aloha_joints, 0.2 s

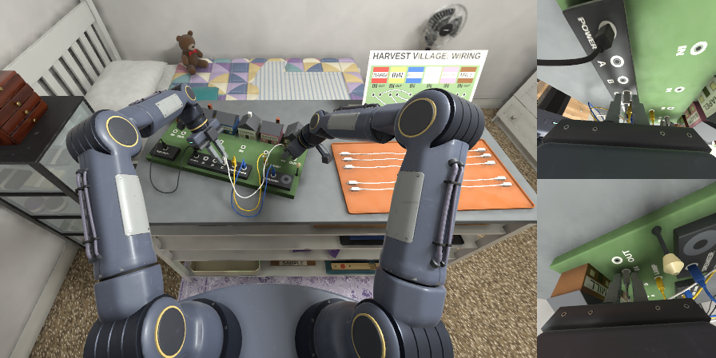R joints -2 53 4 82 1 27 -53, 615 -66 52, 31 41 -86, -80 60 0, 18. L joints 9 62 10 51 -3 83 -121, 579 160 70, -27 -44 -86, 85 -53 0, 18. Torso joints 539. Base. Head 0 54. Camera 37 0 697, 58 0 -81, 0 -100 0
[0.151, 1.090, 0.168, 0.896, -0.047, 1.447, -2.119, 0.16, -0.038, 0.928, 0.072, 1.427, 0.018, 0.469, -0.921, 0.16, 0.539, 0.000, 0.000, 0.000, 0.000, 0.951]

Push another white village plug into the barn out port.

[0.150, 1.081, 0.170, 0.849, -0.047, 1.503, -2.119, 0.24, -0.032, 0.873, 0.076, 1.459, 0.018, 0.494, -0.921, 0.16, 0.539, 0.000, 0.000, 0.000, 0.001, 0.950]
